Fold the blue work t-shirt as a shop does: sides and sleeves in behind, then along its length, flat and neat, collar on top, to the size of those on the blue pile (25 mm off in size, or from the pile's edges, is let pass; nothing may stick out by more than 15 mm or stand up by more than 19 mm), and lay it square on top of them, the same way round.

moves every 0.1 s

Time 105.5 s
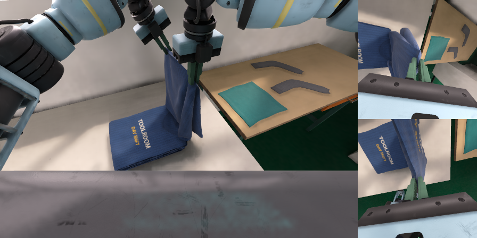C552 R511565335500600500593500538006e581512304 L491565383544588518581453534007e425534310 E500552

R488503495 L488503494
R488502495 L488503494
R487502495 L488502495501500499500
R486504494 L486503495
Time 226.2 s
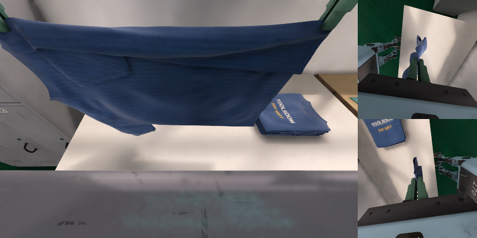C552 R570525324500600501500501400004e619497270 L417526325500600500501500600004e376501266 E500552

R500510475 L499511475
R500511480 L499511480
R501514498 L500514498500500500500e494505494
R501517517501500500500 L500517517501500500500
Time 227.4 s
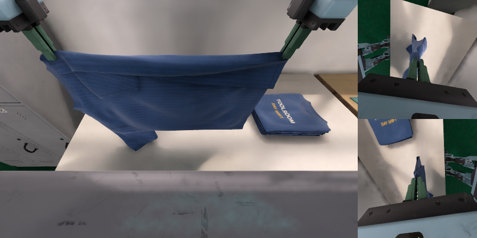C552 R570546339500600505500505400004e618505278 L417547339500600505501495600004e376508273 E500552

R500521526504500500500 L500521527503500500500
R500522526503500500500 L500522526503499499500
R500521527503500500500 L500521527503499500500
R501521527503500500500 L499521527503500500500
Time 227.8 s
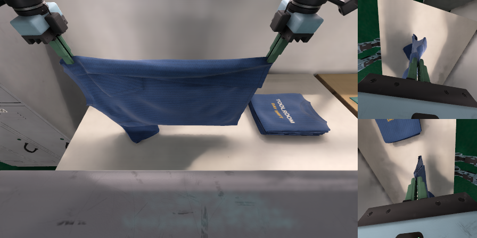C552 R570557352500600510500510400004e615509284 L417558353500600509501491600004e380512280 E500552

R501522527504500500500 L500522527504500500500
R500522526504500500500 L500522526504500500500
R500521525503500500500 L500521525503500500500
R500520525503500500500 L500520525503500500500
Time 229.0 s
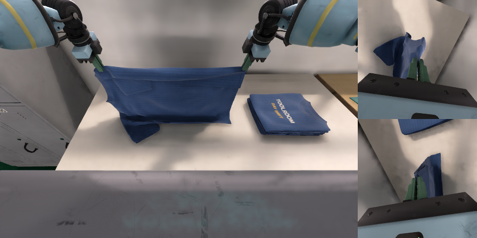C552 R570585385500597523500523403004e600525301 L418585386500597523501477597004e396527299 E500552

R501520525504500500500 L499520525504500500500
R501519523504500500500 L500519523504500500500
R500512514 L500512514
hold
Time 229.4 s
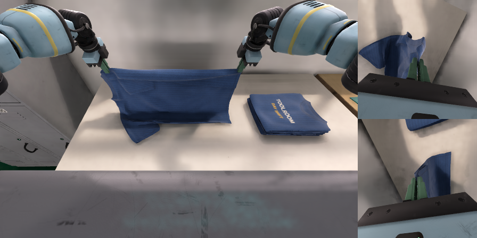C552 R570592394500596527500527404004e593532305 L418593394500596527501473596004e403533303 E500552

hold
hold
hold
hold
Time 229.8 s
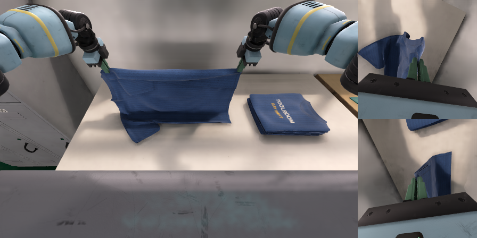C552 R570592394500596527500527404004e593532305 L417593395500596527501473596004e403533304 E500552

R501500501 L500500501
hold
R500500500
hold
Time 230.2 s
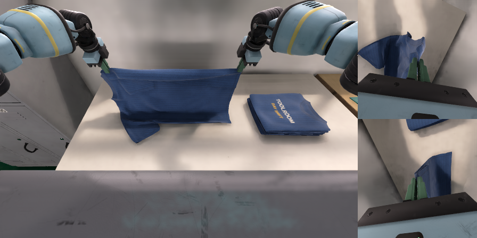C552 R571592394500596527500527404004e593532305 L418593395500596527501473596004e403533304 E500552

hold
hold
hold
hold
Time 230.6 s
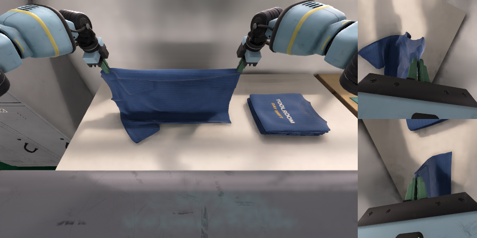C552 R571592394500596527500527404004e593532305 L418593395500596527501473596004e403533304 E500552

hold
hold
hold
hold
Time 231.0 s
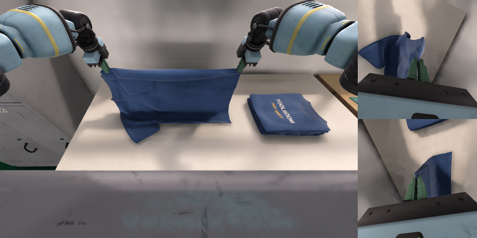C552 R571592394500596527500527404004e593532305 L418593395500596527501473596004e403533304 E500552

hold
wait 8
R500511490499500500500 L499511490499500500500
R500522480498500499500 L499522480498500501500
R500527476498501499500 L499527475497500501500
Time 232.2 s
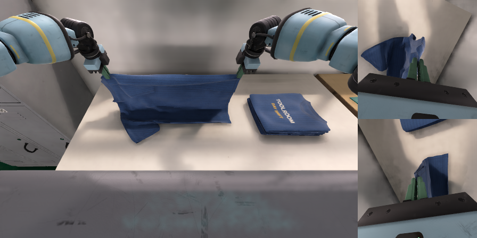C552 R570599388501597525500525403004e597532304 L417599389499597525501475597004e399534302 E500552

R499525476497500500500e516501493 L500525475497500500500
R500527476497500501500e514502493 L500527476497500499500
R500528476497500501500e514505494 L500528476497500499500
R500527477497500500500 L500527477498500500500e488503493
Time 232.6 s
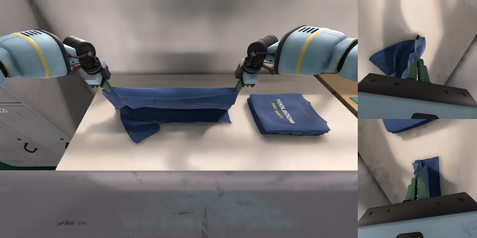C552 R570610378500598521500521402004e604533301 L417611379500598521501479598004e391536297 E500552

R500531476 L500531476497500500500
R500530478499500500500 L500529477
R501531477498500500500 L500531477498500500500
R500531477 L500531477
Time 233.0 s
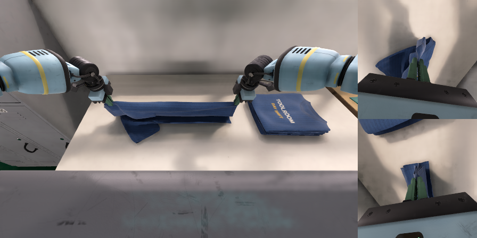C552 R570623368500598519500519402004e608537299 L417624369500598519501481598004e387539294 E500552

R500529477499500500500 L500529477499500500500
R500525477499500500500 L499524477499500500500
R500519477498500500500 L500519477499500500500
R500517477 L500517477498500500500
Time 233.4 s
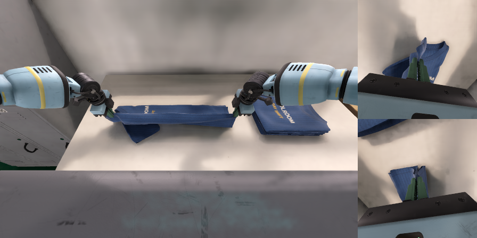C552 R570633359500599517500517401004e611541296 L417633360500598517501483598004e383542291 E500552

R500517477 L500518477
R500518477499500500500e511512492 L500517477499500500500
R500517477498500500500 L499517477499500500500e490510491
R500517477 L499517477498500500500e491511491
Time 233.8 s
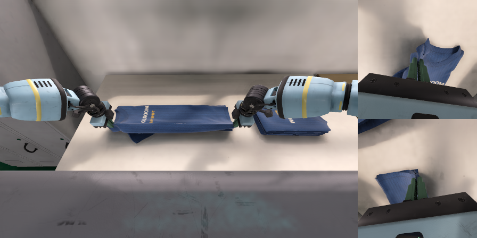C552 R570641348500599515500515401004e615545293 L417642348500599515501485599004e379545288 E500552

R500516478499500500500e508511492 L499516478
R500515481499500500500e509515491 L500514481499500500500
R501513484498500500500e506512494 L500513484498500501500
R500512486 L500512485
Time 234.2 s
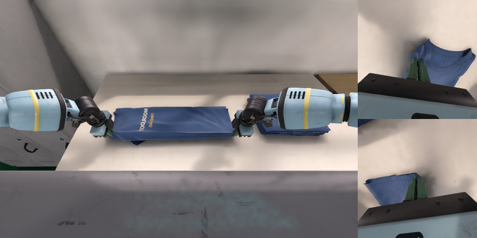C552 R570647340500599513500513401004e619550290 L417648341500599513501487599004e377548285 E500552

R500510486498500500500 L500510486498500500500
R500511485 L500511485e495509494
R500510486 L500510486499499500500e494512492
R500507491499500500500 L499506491499499500500
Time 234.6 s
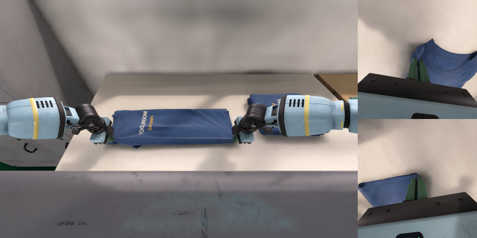C552 R570652334500599511500511401004e620552289 L417652334500599511500489599004e375551283 E500552

hold
hold
L500501500
hold
hold
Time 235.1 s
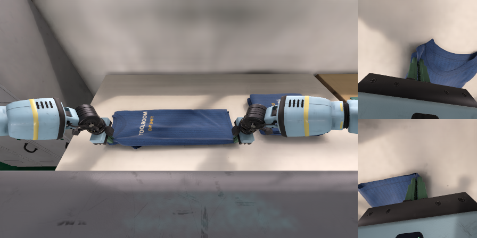C552 R570652334500599511500511401004e620552289 L417653334500599511500489599004e375552282 E500552

R500499500
L500500499
hold
hold
hold
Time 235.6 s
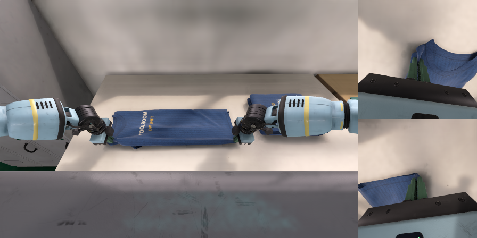C552 R570652334500599511500511401004e620552289 L417653334500599511500489599004e375552282 E500552

L500502501497500500500
L501504501494500500514
L502503500496501500506
hold
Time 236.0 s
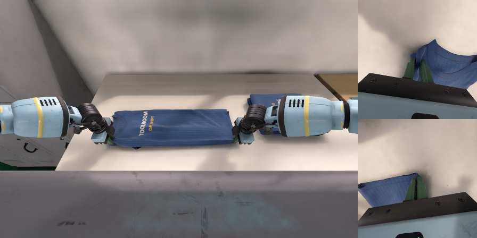C552 R570652334500599511500511401004e620552289 L418654334500600506501494600011e376553284 E500552

L500499500500500500493
hold
L500500500
L500501500500500500512
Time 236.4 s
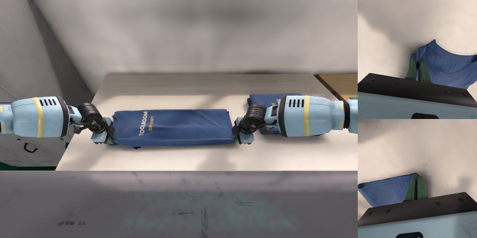C552 R570651334500599511500511401004e620552289 L418653334500600506501494600008e376552284 E500552

hold
L500500500
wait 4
L496500499499500500500
L492500499498499500500
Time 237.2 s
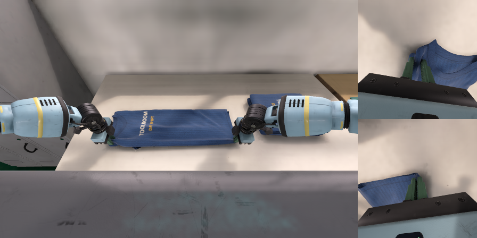C552 R570652334500599511500511401004e620552289 L417654334500600505501495600020e376553284 E500552

L489501499
L490501498499500500500
L494502498
L498503500
